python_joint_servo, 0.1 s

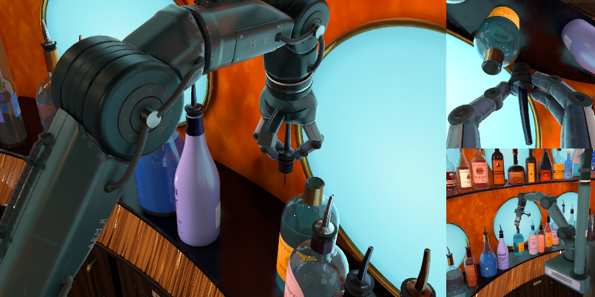R joints 31 -37 29 66 6 73 -115, 599 -6 296, 21 13 -97, -50 87 1, 19, tips 0 -17 121, 10 17 123, -10 17 123. Torso joints 924. Camera 173 -410 706, 49 65 -57, 80 -60 0
arm.servo_j([0.546, -0.647, 0.505, 1.143, 0.110, 1.274, -2.013])
arm.gripper.move(0.019)
arm.move_thumb(0.000, -0.017, 0.121)
arm.move_index(0.010, 0.017, 0.123)
arm.move_middle(-0.010, 0.017, 0.123)
torso.move(0.924)

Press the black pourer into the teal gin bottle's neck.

arm.servo_j([0.489, -0.509, 0.627, 0.926, 0.117, 1.376, -2.085])
arm.gripper.move(0.005)
arm.move_thumb(0.000, 0.007, 0.109)
arm.move_index(0.010, -0.003, 0.115)
arm.move_middle(-0.010, -0.003, 0.114)
